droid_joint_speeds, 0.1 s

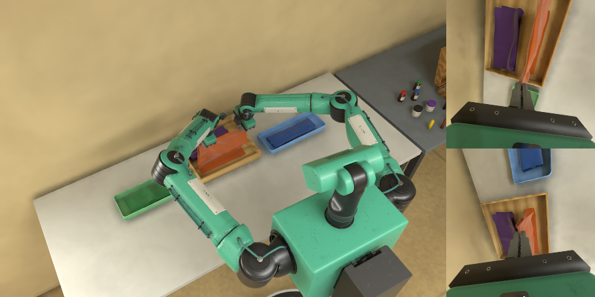R joints 92 18 -104 69 -96 68 -40, 772 -91 200, 28 0 -96, -96 -5 -28, 2. L joints 102 16 -120 71 96 -59 -33, 765 101 205, 28 1 -96, -96 -5 -28, 2. Torso joints 754. Base. Camera -326 536 1566, 58 -28 -77, -46 -89 -2

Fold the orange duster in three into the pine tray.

[0.02, 0.04, 0.00, 0.12, 0.04, 0.08, 0.05, 1.00, 0.02, 0.03, 0.02, 0.11, 0.02, -0.06, 0.05, 1.00, 0.000, 0.000, 0.000, 0.00]
